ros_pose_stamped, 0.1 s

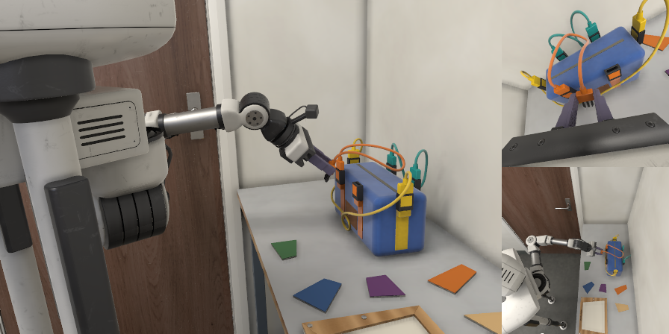R 758 42 180, 68 -34 -65, -62 -74 -26, 29. Base. Camera 1 -567 467, 62 73 -28, 75 -66 -6
pose: {position: {x: 0.7582, y: 0.0422, z: 0.1802}, orientation: {x: 0.835, y: -0.359, z: 0.416, w: 0.025}}
gripper: {position: 0.0286}
base: {forward: 0.0000, left: 0.0000, turn_left: 0.000}

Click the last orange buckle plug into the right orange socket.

pose: {position: {x: 0.7515, y: 0.0045, z: 0.2053}, orientation: {x: 0.817, y: -0.281, z: 0.488, w: 0.120}}
gripper: {position: 0.0000}
base: {forward: 0.0000, left: -0.0001, turn_left: 0.000}
